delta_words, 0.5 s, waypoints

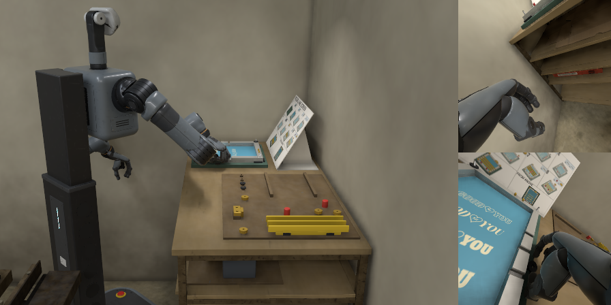R -44 692 1948, 0 100 1, 99 0 -16, 18, tips 17 23 107, 26 70 109, 6 44 75, -13 41 67. L -512 809 2083, 0 100 0, -69 1 -72, 30, tips 17 -24 124, 26 -70 125, 6 -70 125, -13 -41 66. Base. Camera 1597, 0 31 95, 100 -1 0

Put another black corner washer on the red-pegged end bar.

R down 2 tipaway 0 close 1t500499500i500500500m500501499r500500499 L right 0 tipaway 0 open 1t500500500i500501500m500500500r500500499 B500500500
